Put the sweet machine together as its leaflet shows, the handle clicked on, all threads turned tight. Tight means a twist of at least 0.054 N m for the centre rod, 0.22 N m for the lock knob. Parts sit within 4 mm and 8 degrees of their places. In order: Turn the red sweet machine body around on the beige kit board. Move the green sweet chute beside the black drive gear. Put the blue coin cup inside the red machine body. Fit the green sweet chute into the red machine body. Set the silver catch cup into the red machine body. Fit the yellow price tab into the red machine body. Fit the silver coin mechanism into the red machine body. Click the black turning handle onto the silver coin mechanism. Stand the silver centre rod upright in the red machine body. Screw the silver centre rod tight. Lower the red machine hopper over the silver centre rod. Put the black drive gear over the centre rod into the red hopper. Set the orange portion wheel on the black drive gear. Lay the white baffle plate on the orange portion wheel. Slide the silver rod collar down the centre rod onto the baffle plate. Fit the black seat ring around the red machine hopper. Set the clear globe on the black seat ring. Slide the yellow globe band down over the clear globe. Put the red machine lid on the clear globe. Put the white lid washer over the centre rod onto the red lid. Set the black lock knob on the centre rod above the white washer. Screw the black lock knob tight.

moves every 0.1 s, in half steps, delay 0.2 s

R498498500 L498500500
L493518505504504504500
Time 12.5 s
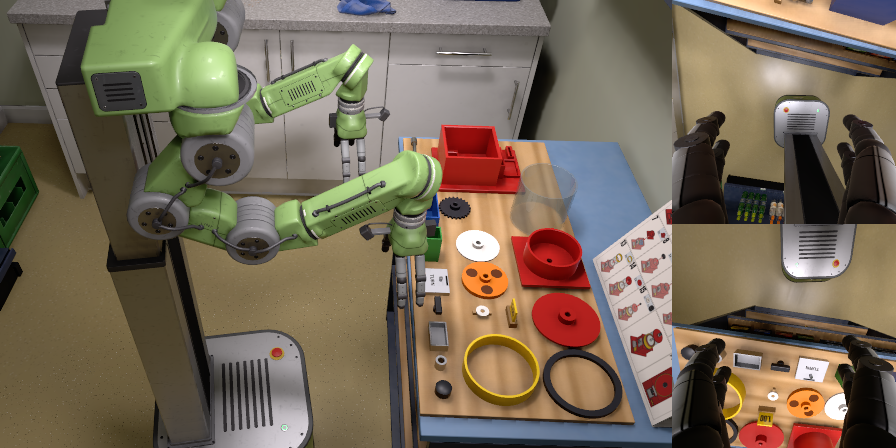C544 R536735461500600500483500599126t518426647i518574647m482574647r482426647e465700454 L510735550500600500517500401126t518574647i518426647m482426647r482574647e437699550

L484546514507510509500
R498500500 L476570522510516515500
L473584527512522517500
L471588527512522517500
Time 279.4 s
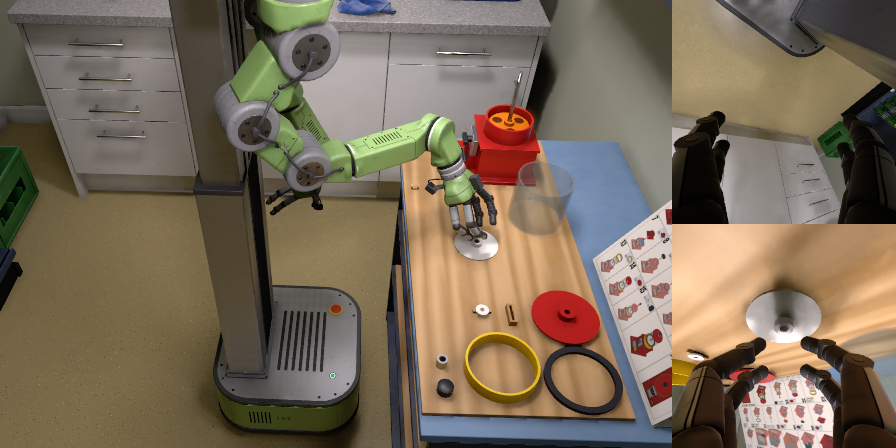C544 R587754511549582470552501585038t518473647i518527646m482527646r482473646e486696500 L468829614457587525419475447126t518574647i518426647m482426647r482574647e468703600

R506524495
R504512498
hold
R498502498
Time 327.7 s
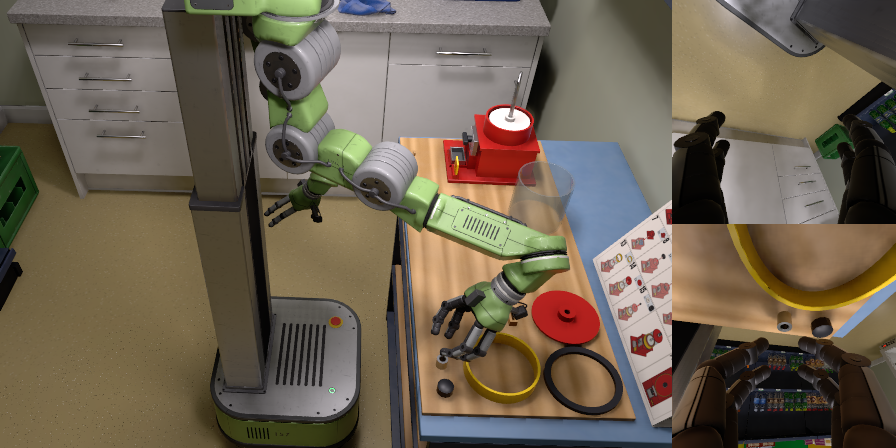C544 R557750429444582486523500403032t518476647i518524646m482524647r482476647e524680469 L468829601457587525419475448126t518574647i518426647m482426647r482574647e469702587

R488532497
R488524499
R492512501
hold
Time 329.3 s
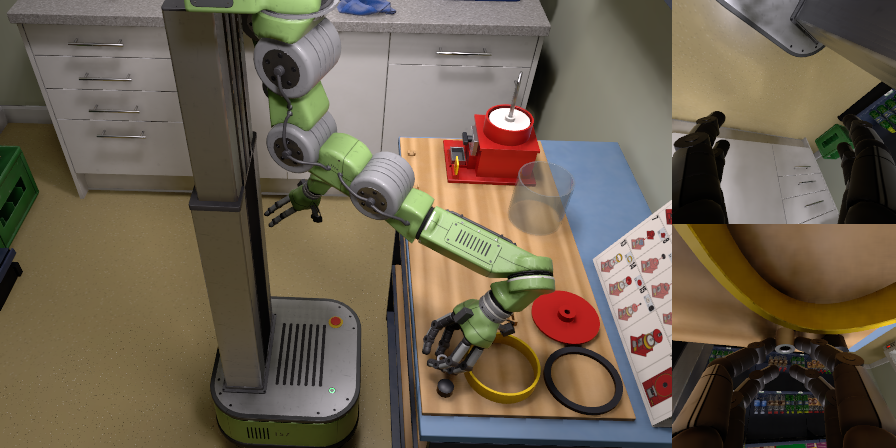C544 R553759428444582487523500403019t518484646i518519647m482512647r482487647e523684468 L468829601457587525419475447126t518574647i518426647m482426647r482574647e469702587

Rt500499501m500494500r500505500
Rm500495500r500505500
Rt500503499i500495498m500495498r500505498
Rt500509497i500488496m500489495r500511495
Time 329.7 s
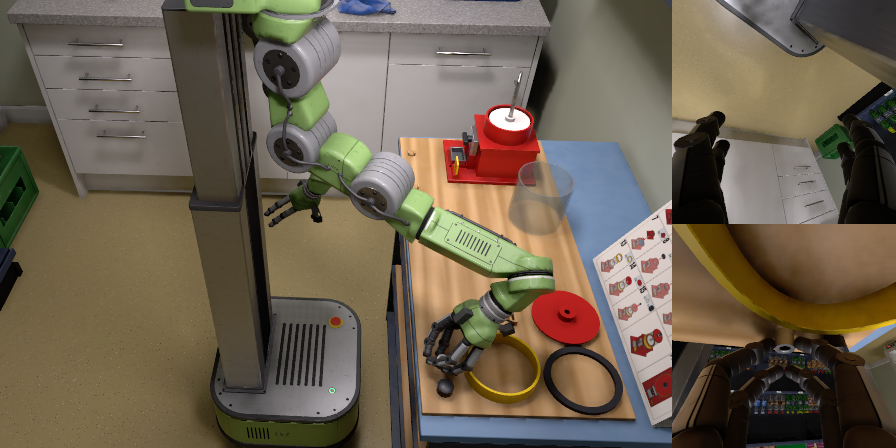C544 R553759428444582487523500403020t518483647i518519647m482507647r482492647e523684468 L468829601457587525419475447126t518574647i518426647m482426647r482574647e469702587

Rt500513495i500482493m500483491r500517491
hold
Ri500483494
hold
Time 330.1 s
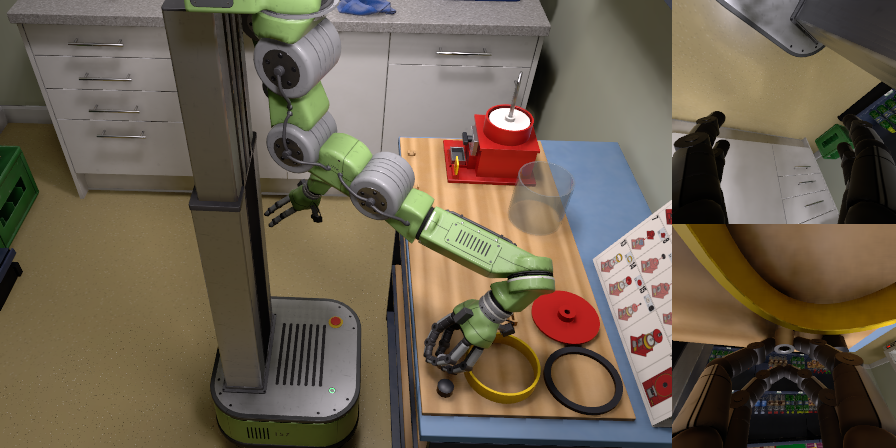C544 R553759428444581487523500403015t518485646i518517646m482505646r482494646e523684468 L468829601457587525419475447126t518574647i518426647m482426647r482574647e469702587

hold
R500490500
R500478500
R500456504
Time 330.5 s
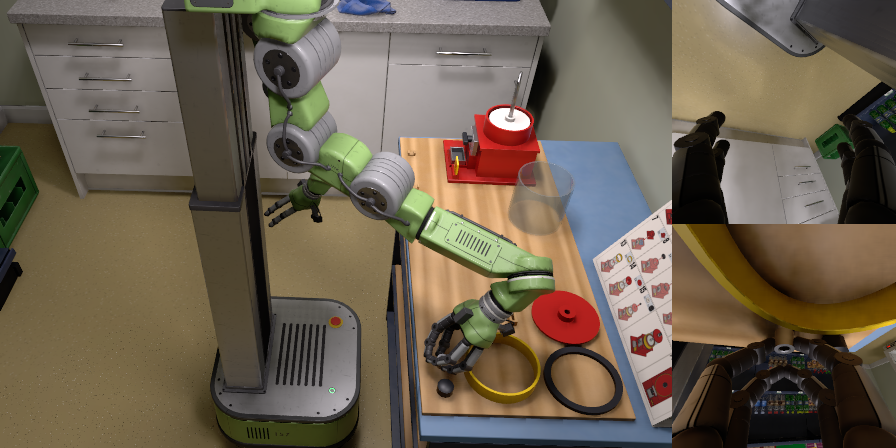C544 R554759428444581487523500403015t518485646i518516646m482505646r482494646e523684468 L468829601457587525419475447126t518574647i518426647m482426647r482574647e469702587

R505440514500498500500
R524436538500484500500
R544442566500468500500
R556450583500458500500
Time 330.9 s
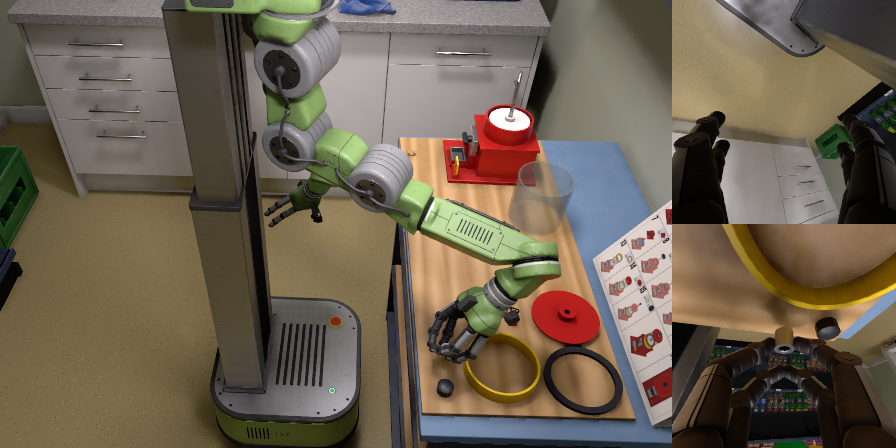C544 R556748431445582484527500404015t518485646i518516646m482505646r482494646e522679471 L468829601457587525419475447126t518574647i518426647m482426647r482574647e469702587

R560454589500454502500
R560458589500454502500
R560458589500454500500
R560458589502454500500
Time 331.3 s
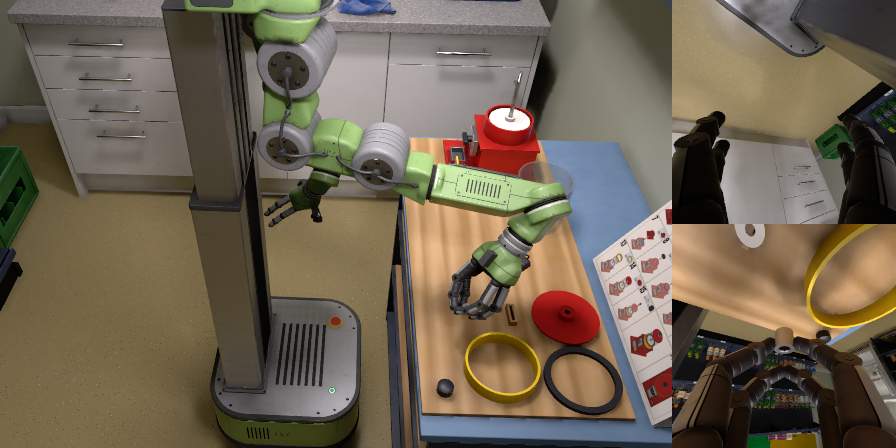C544 R569738448453581467557499418015t518485646i518516646m482505646r482494646e523675481 L468829601457587525419475447126t518574647i518426647m482426647r482574647e469702587

R558458587502454500500
R558458587502454500500
R558458587500454500500
R556458587500454500500
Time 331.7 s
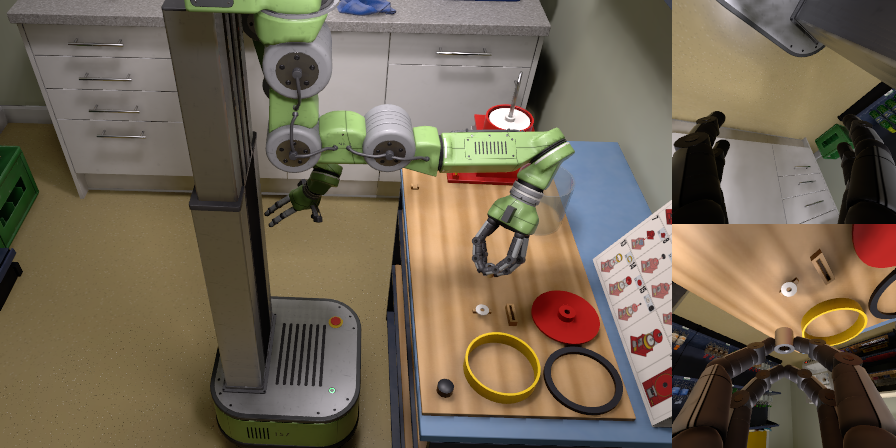C544 R582729467467582453581500442015t518485646i518516646m482505646r482494646e526671490 L468829601457587525419475447126t518574647i518426647m482426647r482574647e469702587

R554458587500454500500
R550458590502456500500
R547456592502454500500
R541456595500454500500
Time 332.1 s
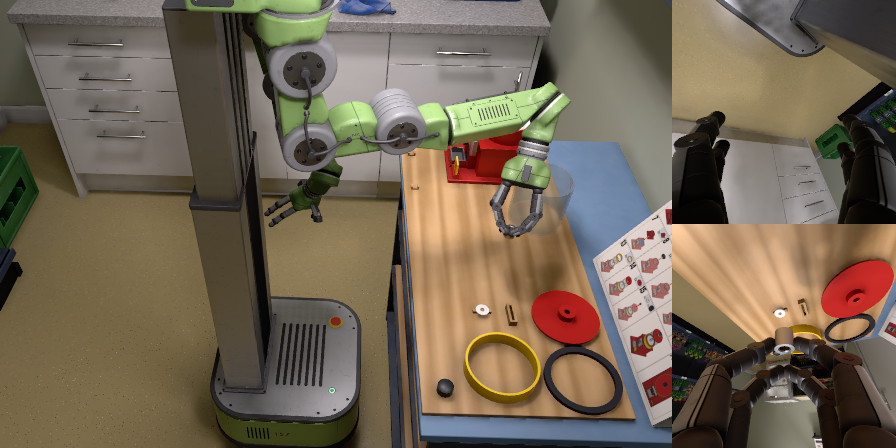C544 R596719488486582444597500476015t518485646i518516646m482505646r482494646e530669500 L468829601457587525419475447126t518574647i518426647m482426647r482574647e469702587

R537458595500454500500
R533456597502454498500
R527456598502454498500
R521456601502454500500
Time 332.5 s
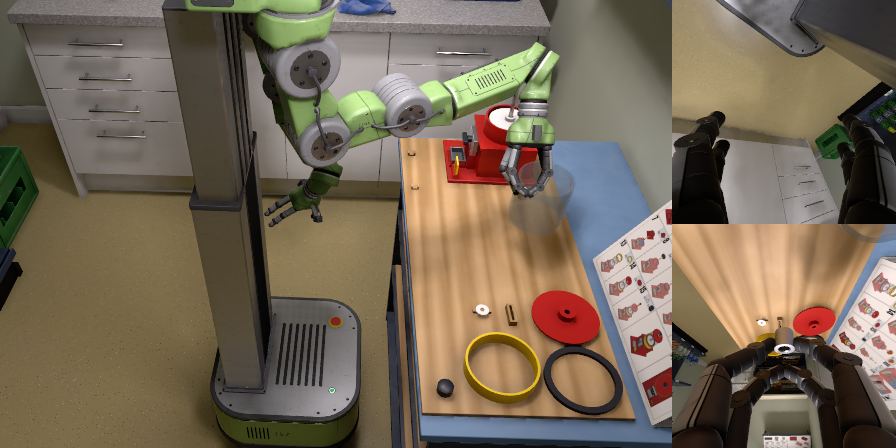C544 R604710509506582442600500510015t518485646i518516646m482505646r482494646e532667509 L468829601457587525419475447126t518574647i518426647m482426647r482574647e469702587

R517458601500454500500
R515458601500454500500
R511458601502452500500
R509456602502452500500
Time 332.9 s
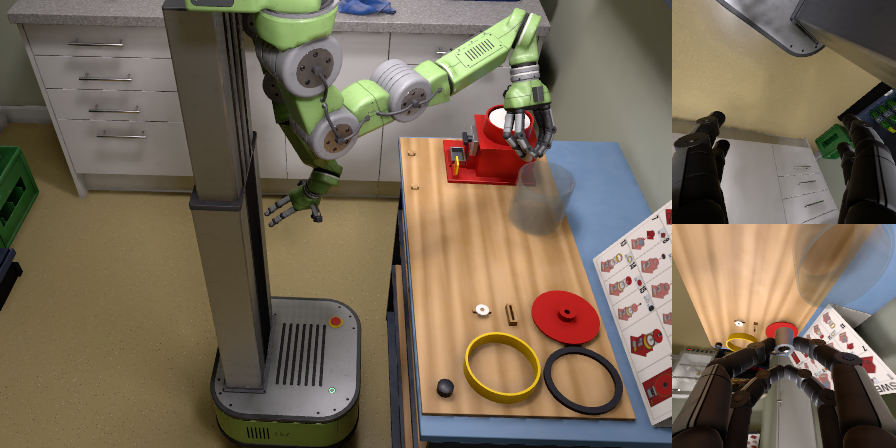C544 R608703528522581446592501539015t518485646i518516646m482505646r482494646e532664519 L468829601457587525419475447126t518574647i518426647m482426647r482574647e469702587

R507458600502454500500
R507456600502454498500
R507458602500454498500
R507458602500454500500
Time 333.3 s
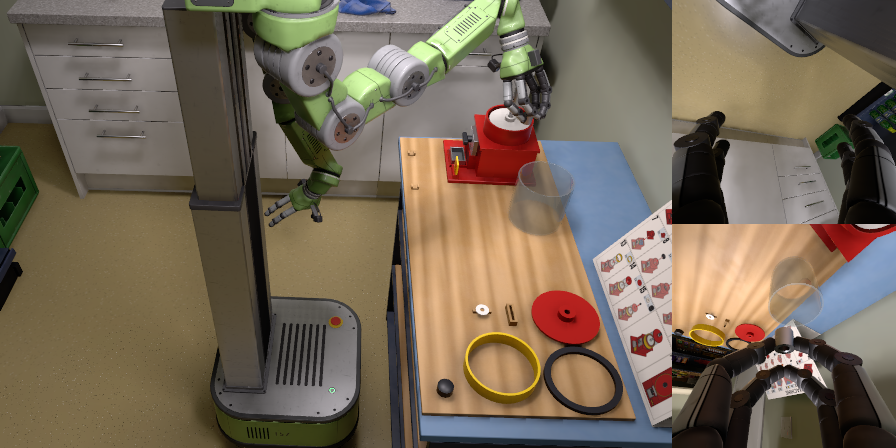C544 R611693553540582459571500570015t518485646i518516646m482505646r482494646e531661527 L468829601457587525419475448126t518574647i518426647m482426647r482574647e469702587

R507456602502452500500
R509458600502452500500
R509460596502456500500
R507472580502466500500
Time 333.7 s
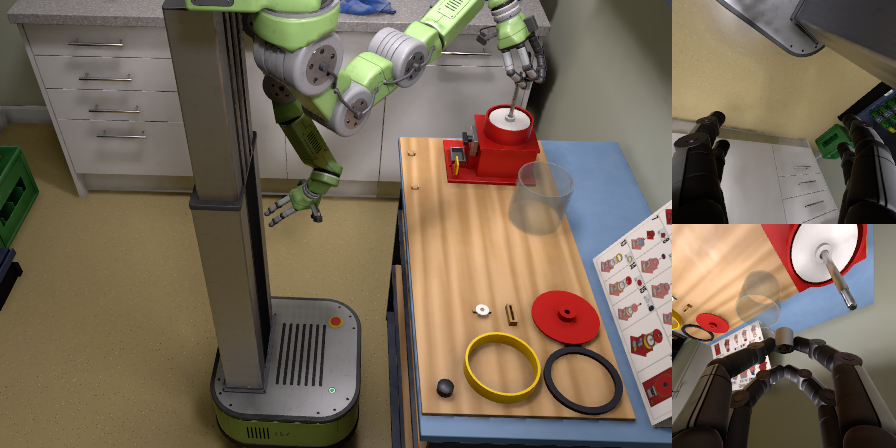C544 R613685573551582472547501588015t518485646i518516646m482505646r482494646e531656536 L468829601457587525419475447126t518574647i518426647m482426647r482574647e469702587

R505488560502478500500
R501502532502488500500
R499508508
R498510496
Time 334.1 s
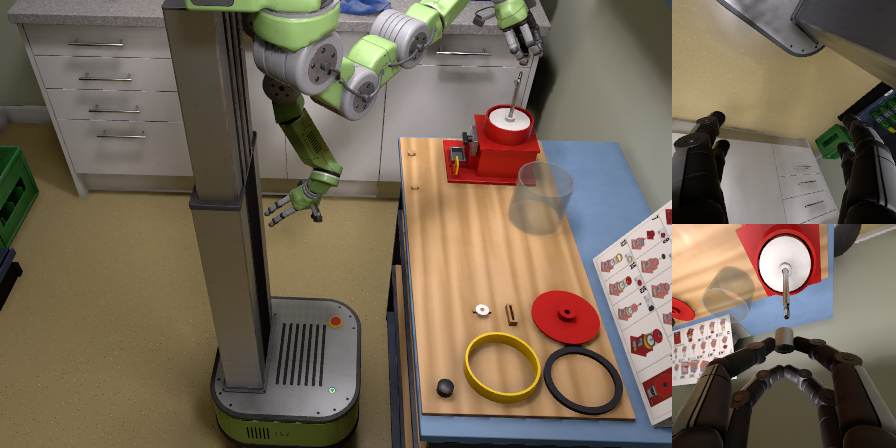C544 R615682588554582482530501595015t518485646i518516646m482505646r482494646e532651541 L468829601457587525419475448126t518574647i518426647m482426647r482574647e469702587

R497506494
R498504496
R498504498
hold
